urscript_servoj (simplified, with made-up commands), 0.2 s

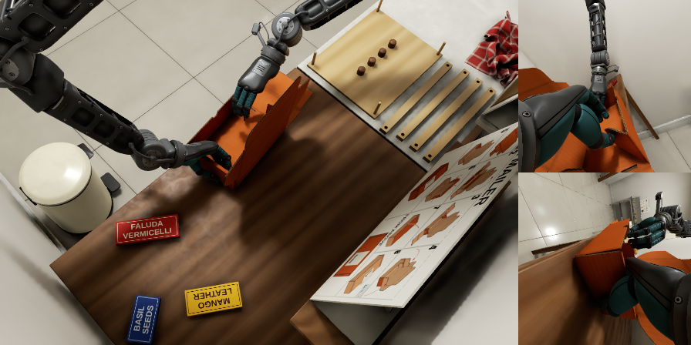R joints -30 54 -45 94 -29 20 -25, 132 -218 21, 60 24 -76, -38 93 0, 4, tips 15 37 123, 19 56 124, 4 57 124, -13 57 122. L joints -6 32 -96 96 -82 -30 88, 12 -72 68, 16 -35 -92, -39 83 -39, 31, tips 15 -24 125, 21 -70 126, 4 -70 126, -12 -70 122. Torso joints 599. Base. Camera 580 -443 1079, -34 27 -90, 53 84 5
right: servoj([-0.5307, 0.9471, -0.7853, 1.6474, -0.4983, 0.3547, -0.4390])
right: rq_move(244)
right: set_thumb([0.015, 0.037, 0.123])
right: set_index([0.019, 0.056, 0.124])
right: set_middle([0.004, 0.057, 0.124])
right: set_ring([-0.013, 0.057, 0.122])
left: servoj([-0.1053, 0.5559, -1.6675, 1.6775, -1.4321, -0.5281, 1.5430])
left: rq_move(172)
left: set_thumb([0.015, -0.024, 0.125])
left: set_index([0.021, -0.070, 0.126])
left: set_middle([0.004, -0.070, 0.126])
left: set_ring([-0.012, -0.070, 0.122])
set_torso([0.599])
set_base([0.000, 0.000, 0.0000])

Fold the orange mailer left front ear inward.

right: servoj([-0.5477, 0.9500, -0.7695, 1.6560, -0.4921, 0.3610, -0.4519])
right: rq_move(242)
right: set_index([0.018, 0.057, 0.124])
right: set_middle([0.004, 0.058, 0.124])
right: set_ring([-0.013, 0.058, 0.122])
left: servoj([-0.0808, 0.6750, -1.7349, 1.7667, -1.7067, -0.6021, 1.7902])
left: rq_move(128)
left: set_thumb([0.015, -0.016, 0.125])
left: set_index([0.021, -0.077, 0.126])
left: set_middle([0.004, -0.077, 0.126])
left: set_ring([-0.012, -0.077, 0.122])
set_base([0.000, 0.000, -0.0001])
